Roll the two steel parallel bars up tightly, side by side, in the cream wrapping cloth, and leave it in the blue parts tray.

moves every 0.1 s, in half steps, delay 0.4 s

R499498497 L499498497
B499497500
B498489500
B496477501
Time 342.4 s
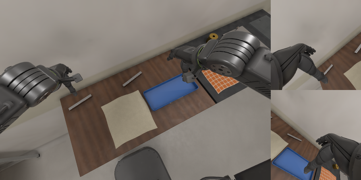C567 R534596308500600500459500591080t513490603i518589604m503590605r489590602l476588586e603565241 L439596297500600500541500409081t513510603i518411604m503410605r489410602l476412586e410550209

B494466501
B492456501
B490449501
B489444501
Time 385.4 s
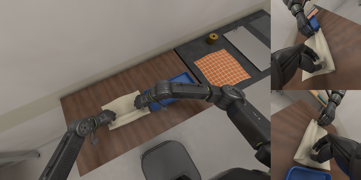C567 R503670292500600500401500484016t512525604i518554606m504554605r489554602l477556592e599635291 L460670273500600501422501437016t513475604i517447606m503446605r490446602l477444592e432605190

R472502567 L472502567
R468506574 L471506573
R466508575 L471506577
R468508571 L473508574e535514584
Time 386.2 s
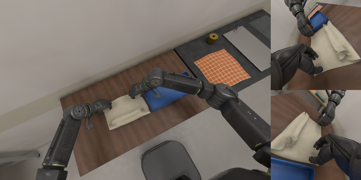C567 R496670310500600499401500484032t512517604i518561605m504562605r489562602l477564592e588631291 L452670290501600500422501437032t513483604i518439606m503438606r490438602l477436592e436608205

L504498497
R501502498 L503502499
R500514500 L503514499499498502500
R501524498 L504524497
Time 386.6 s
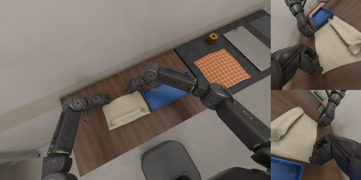C567 R493671316500600500401500484032t512517604i518561605m504562605r489562602l477564592e583630291 L449671297501600500422501437032t513483604i518439606m503438606r490438602l477436592e439609212

R501528498 L504528497
R503524499t500503500i500499500m500497500r500498500l500497500 L504524497t500497500i500504500m500503500r500503500l500503500
R501514498t500505500i500496500m500495500r500496500l500495500 L505516498t500495500i500506500m500506500r500505500l500505500
R499506497m500495500r500496500l500495500 L506506501i500506500r500505500
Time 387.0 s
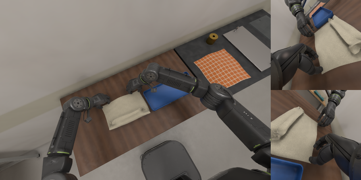C567 R493672316500600500401500484032t512517604i518561605m504562605r489562602l477564592e582630291 L449672297500600501423500437032t513483604i518439606m503438606r490438602l477436592e439609213

R496504498t500504500i500496500m500495500r500496500l500495500 L506506501t500496500i500506500m500506500r500505500l500505500
R494504499t501504500i500496500m500495500r500496500l500495500 L505506503t500496500i500507500m500506500r500505500l500505500
R494504499i500496500m500495500r500496500l500495500 L504506502i500506500m500506500r500505500l500505500
R495504497t500504500i500496500m500495500r500496500l500495500 L504506502t500496500i500507499m500506499r500505500l500505500
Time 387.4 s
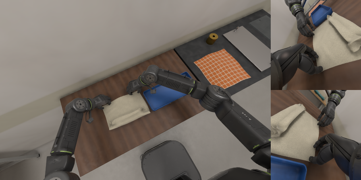C567 R492676316500600500401500484029t512519604i518560605m504559605r489560602l477561592e582632290 L449676297500600501423500436027t513481604i517441606m503441606r490441602l477439592e440611213

R495504497t500504500i500496500m500495500r500496500l500495500 L504506502t500496500i500507499m500506499r500505500l500505500
R495504497t500504500i500496500m500495500r500496500l500495500 L504506502t500496500i500507499m500505500r500506500l500505500
R494504499t500504500i500496500m500495500r500496500l501494500 L504506502t500496500i500506500m500505500r500506500l500505500
Rt501505500i500496500m500495500r500496500l501494500 L504506500t500496500i500506500m500505500r500506500l500505500
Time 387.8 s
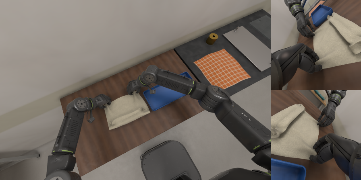C567 R491676316500600500401500484020t512522604i518556605m504553605r489555602l476555592e580631289 L451675297500600501423501436016t513476604i517447606m503448606r490447602l477445592e440612214

R496504500t501505500i500496500m500495500r500495500l500494500 L504506500t500495500i500501500m500505500r500506500l500505500
R495504497t500505500i500495500m500495500r500495500l500494500 L504506500t500495500i500499499m500505500r500506500l500505500
Rt500505500i500495500m500494500r500495500l500495500 Lt500495500m500504500l500505500
Rt500506500i500495500r500495500 Lt500494500l500505500
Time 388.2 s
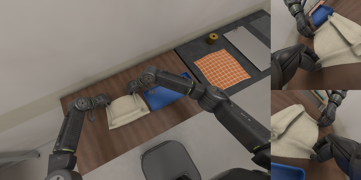C567 R490676316500600500401500484011t512525604i518552605m504547606r489550602l476549592e579631289 L451675298500600501423500436006t513472604i517452606m503455605r490454603l477451592e441612215

Rt500506500i500495500r500495500 Lt500493500
R502506501t501508499i500494499r501496500 Lt500492499
Rt501503499i500494498 Lt500487496i500504499m501504498
Rt501513496i499494498m500496498 Lt503471487i499514495m501508495
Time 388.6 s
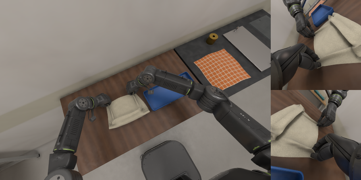C567 R489676315500600500401500484001t512530605i518547605m504541606r489544602l476541592e578631289 L452676298500600501423500436000t513468605i517453605m503460606r490461603l477457592e441612215

Rt503529487i498487494m501491495r500499500 Lt505460475i498522489m502512492
Rt506542475i497479489m501487492 Lt506457471i498524488m502513492
Rt507543471i498476487m502487492
hold
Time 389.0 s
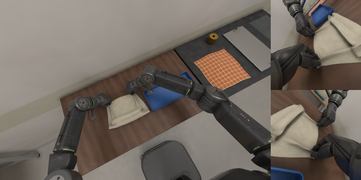C567 R489675315500600500401500484000t512531606i518542606m504540606r490539602l477540592e578631289 L452675298499600500423500436000t513465606i518453605m503460606r490461603l477460592e441611215

Rt508542471
R502502496 L503504499i497525487
R507478490 L505478491t506459471
R513444480e527480518 L508444480
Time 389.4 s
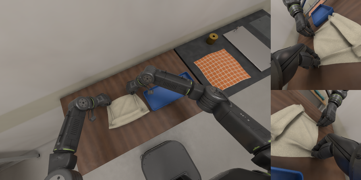C567 R489676316500600500401500484000t512534605i518543606m503539606r490538602l477540592e578631289 L452675298500600501423500436000t514462605i519452606m504465604r490461603l477460592e441612215

R519414467 L516416465e474450459
R525406452 L523406451t506463473m500503498e472444449
R530414441 L529412441
R533426432 L532424431
R536440422 L534440421
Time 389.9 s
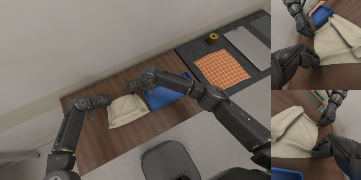C567 R490672315500600500401500484000t512534605i518543606m503539606r490538602l477540592e580630290 L452672298500600500423500436000t513458604i519450606m504470600r490461603l477460592e439610213

R540452415e544488511 L540454415
R543472408e545482512 L543472408
R544490406e545490508 L544488406
R544514406 L544512406t507467475
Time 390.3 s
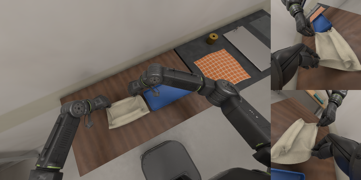C567 R494657305500600501401500484000t512534605i518543606m503539606r490538602l477540592e588626294 L456657288499600501423500436000t512455602i519450607m504470600r490461603l477460592e434600202

R542534411 L542532411
R536556422 L537554420
R530570434 L531570432
R524578449 L524578449
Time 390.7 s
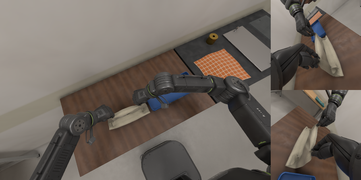C567 R501651290500600501401500484000t512534605i518543606m503539606r490538602l477540592e597623296 L463651273499600501423500436000t512455602i519450607m504470600r490461603l477460592e431598187

R519578463 L519578463e500516491
R512568477 L512566477
R508554489 L507552486
R507534495t506535479i498481490m501491494r499503500l499503500 L502532492t506474482i497523489m500498500r500498500l500497500
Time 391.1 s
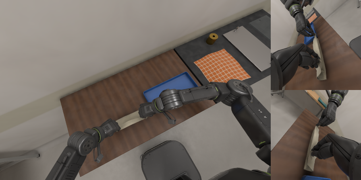C567 R507660276500600501401500484000t512534605i518543606m503539606r490538602l477540592e602629294 L470659259499600501423500436000t512455602i519450607m504470600r490461603l477460592e431601176

R510516498t503515493i499497498m500503498r499510501l499509500 L497516492t503496496i498510495m499491502r499491500l499491501
R512504499t501495499i500508499m500515501r499513500l500513500 L495504493t501516501i498499498m499482504r500488500l499486501
R513500500t501489500i500510499m500514500r501509500l500514500 L495500493t501521503i498497499m499479506l500487500
R513500500t500486501i500509499m500512500r501508500l501506500 L495500493t502525504m499482506r500492500
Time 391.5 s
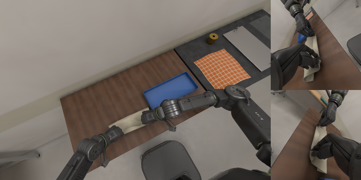C567 R510672271500600500401500484000t512534605i518543606m503539606r490538602l477540592e605636291 L472672254500600500423500436000t512455602i519450607m504470600r490461603l477460592e431603174

R512500502t500492501i500505500m500504499l501504500 L495500493m500487504
Rt500498500i500501500m500500499r500503500 Lt500505500m500496500
Rm500498500 L499498497t499498500m500498500
R503498499t500501500i500499500
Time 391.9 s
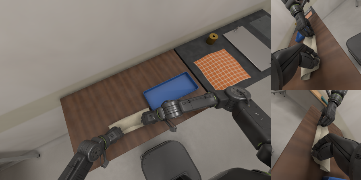C567 R511675271500600500401500484005t513532603i518550605m503551606r489549602l476552592e607637290 L471674253500600500423500436000t514462602i518448605m504459602r489451602l476448593e431604174

L501498498
Lt500499500
hold
hold
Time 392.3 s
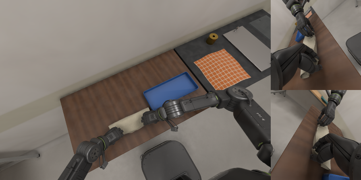C567 R512675271500600500401500484017t513525604i518554605m503554605r490554602l477556592e608637290 L470674252500600500423500436017t513476605i517446605m503447605r489446602l476444592e431604172

hold
R510488498t500498500i500501500m500502500r500502500l500502500 L498488495t500501500i500499500m500499500r500499500l500499500
R514474498t500497500i500503500m500503500r500504500l500503500 L493474492t500502500i500498500m500497500r500497500l500497500
R508456502500502500500t500491500i500509500m500509500r500509500l500508500 L495456497500498500500t500508500i500492500m500492500r500492500l500492500
R497446505499506502500t500487500i500513500m500513500r500511500l500511500 L501446507498494499500t500513500i500487500m500487500r500487500l500488500
R489456508496518503500t500484500i500516500m500516500r500512500l500516499 L503456515498480495500t500517500i500484500m500484500r501487500l500484500
R487472511493532505500t500488500r500512500 L506472519497468492500i500488500m500487500r500488500l501490500
R486490511490542506500e493508496 L508488520497458489500
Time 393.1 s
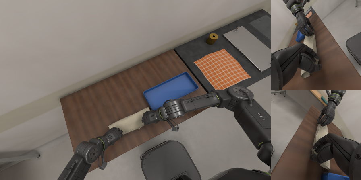C567 R513673271500600500401500484019t513524604i518555605m503555605r490556602l477557592e609636290 L469673251500600500423500436018t512476605i517445605m503446605r489445602l476443592e431604171

R484494510490546506500l500502500 L510494521498456487500l501498499
R481496510490546506500m500501500 L509496522498454487500
R481496510490546506500 L509498522499454488500
R483498511490546506500 L508498524498454490500
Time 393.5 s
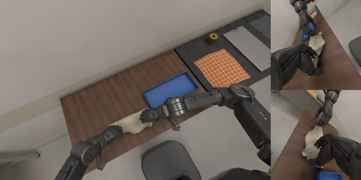C567 R512665273499600498400498493051t513508605i518571605m503571605r490570602l477574592e608634292 L469665253502600499430501429050t512492605i517429606m503429605r490430603l476426592e431602170

R483498511490546506500 L509498522498454490500l499497499e498496512
R483498511490546506500e480504499 L509496522498454487500e499496515
R481498510490546506500e478484509 L509496522498454487500r500499500
R481498510490546506500e477470515 L508496524499454488500
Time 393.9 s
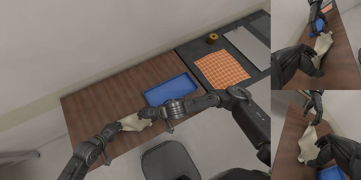C567 R508665275494600493403496522055t513505604i518573605m503573605r490574602l477576591e606637290 L470664257510600499452504412056t512495605i517427606m503426605r489427603l478427592e431602170

R481498510490546506500e474466516 L508498524498454490500
R483498511490546506500e471464517 L509498522499454488500
R483498511490546506500e468464515 L509498522498454487500
R483496511490546506500e466464514 L509496522498454487500
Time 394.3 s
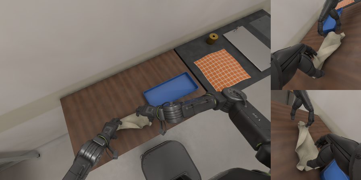C567 R505664277488599489413495549055t513505604i518573605m503573605r490574602l477576591e602638290 L472664262517599501479505402056t512495605i517427606m503426605r489426603l478427592e431602172

R481496510490546506500e462462512 L510496523497454489500
R481496510492546507500e458456512 L510496523498452490500
R483496511492542507500e460460508 L510496521498456490500
R489498508494530503500e472472506 L506498514499470493500
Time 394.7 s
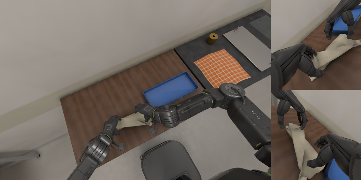C567 R501664279481597487430496572055t513505604i518573605m503573605r490574602l477576591e597632293 L473664266523597506508504400056t512495605i517427606m503426605r489426603l478427592e431603176

hold
hold
L503498499500498500500
hold
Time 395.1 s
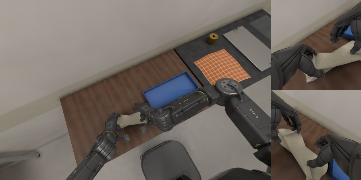C567 R497664281473596487453498588055t513505604i518573605m503573605r490574602l477576591e590625294 L474664271527596511535501407056t512495605i517427606m503426605r489426603l478427592e431605181

hold
hold
L504502475500514500500
L505504451500526500500
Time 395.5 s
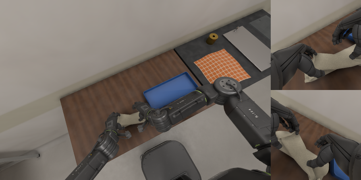C567 R496664281472595488459500591055t513505604i518573605m503573605r490574602l477576591e588623295 L474664272528595513541500409056t512495605i517427606m503426605r489426603l478427592e431605183

L503504434500534500500
L503504429500536500500
L504508432500538500500
L504512437500538500500
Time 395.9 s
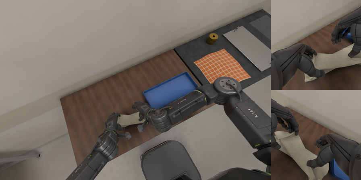C567 R496664282472595488459500591055t513505604i518573605m503573605r490574602l477576591e588623295 L474664270529595511538500407056t512495605i517427606m503426605r489426603l478427592e431605182

L502516440500538500500
L500518444500538500500
L501520446500536500500
L503518452500534500500
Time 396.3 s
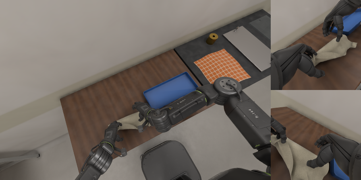C567 R496664281472595488459500591055t513505604i518573605m503573605r490574602l477576591e588623295 L475665257530595505517500401056t512495605i517427606m503426605r489426603l478427592e431604169

L506512458500522500500
R503498499 L510506464
L509500469498504499500
L511498470
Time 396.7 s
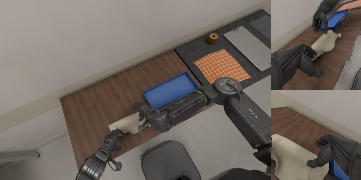C567 R496664281472595488459500591055t513505604i518573605m503573605r490574602l477576591e588623295 L475669247530595499494500400056t512495605i517427606m503426605r489426603l478427592e433604160

L510498472
L512498472
L507498481
L505498491
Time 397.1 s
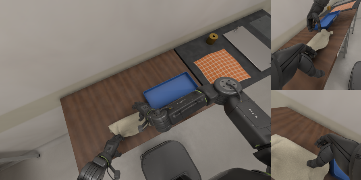C567 R496664281472595488459500591055t513505604i518573605m503573605r490574602l477576591e588623295 L476670241531595496486500401056t512495605i517427606m503426605r489426603l478427592e435604154

L504498497
hold
hold
L501478516
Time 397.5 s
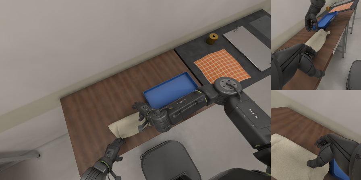C567 R496664281472595488459500591055t513505604i518573605m503573605r490574602l477576591e588623295 L477670237531595496486500401056t512495605i517427606m503426605r489426603l478427592e436603150

L499458533500496500500
L496458555500484500500
L496472568502470501500
L498488578502460501500
L497496584502456501500e480500582
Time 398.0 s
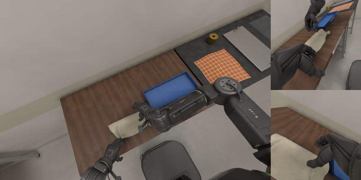C567 R496664281472595488459500591055t513505604i518573605m503573605r490574602l477576591e588623295 L477669237531595496486500401056t512495605i517427606m503426605r489426603l478427592e436603150

L496498586502454501500e484500591
L496498586502454501500
L497498584502452501500
L499498580502456501500
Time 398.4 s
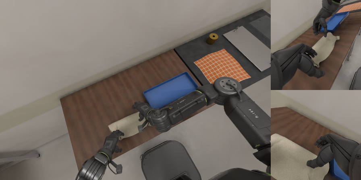C567 R496664281472595488459500591055t513505604i518573605m503573605r490574602l477576591e588623295 L476664249531595500501500400056t512495605i517427606m503426605r489426603l478427592e433603159

L500500556502468501500
hold
hold
hold
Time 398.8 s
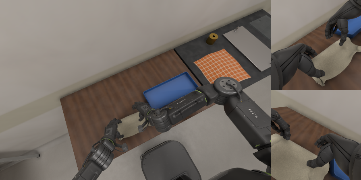C567 R496664281472595488459500591055t513505604i518573605m503573605r490574602l477576591e588623295 L475663264530595508528499404056t512495605i517427606m503426605r489426603l478427592e431604175

L503498499
R503502499 L503502499
R504514497499502502500e499494502 L503514499500502500500
R505526494e496488503 L503528495500504500500
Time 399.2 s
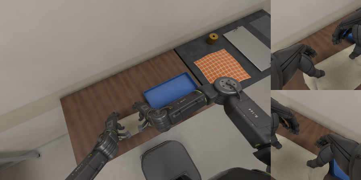C567 R496664281472595488459500591055t513505604i518573605m503573605r490574602l477576591e588623295 L474664272528595513541500409056t512495605i517427606m503426605r489426603l478427592e431605182

R504538493e494484503 L503538495
R503542495e492486503 L504542497
R504540497e493490501 L503542499
R503532499e493492501 L503536499
